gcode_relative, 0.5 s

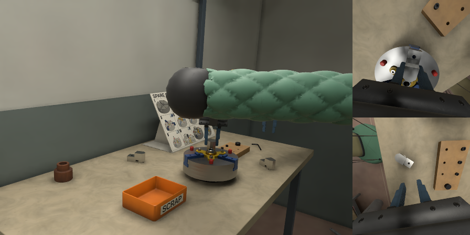R 599 -201 152, 0 0 -100, 98 20 0, 30. L 745 43 116, 0 0 -100, -87 -50 0, 32. Base. Camera 208 1048 451, 57 -80 -21, -81 -59 5

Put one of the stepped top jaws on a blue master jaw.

T2 G91 G1 X-0.3 Y1.2 Z-2.0 A0.0 B0.0 C0.0 S43.9
